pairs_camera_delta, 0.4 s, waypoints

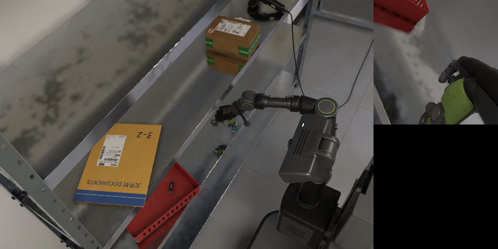R 171 6 1599, 11 54 83, -99 -5 16, 27, tips 18 21 98, 19 80 98, 7 50 70, -12 46 63, -25 44 58. Camera 1363, -11 -62 -78

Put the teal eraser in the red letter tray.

position x=+80 y=-25 z=+89 rotation rx=-1.4 ry=+0.0 rz=-0.3 grip=-1 thumb thumb_x=+0 thumb_y=+0 thumb_z=+0 index index_x=+0 index_y=+0 index_z=+0 middle middle_x=+0 middle_y=+0 middle_z=+0 ring ring_x=+0 ring_y=+0 ring_z=+0 little little_x=+0 little_y=+0 little_z=+0
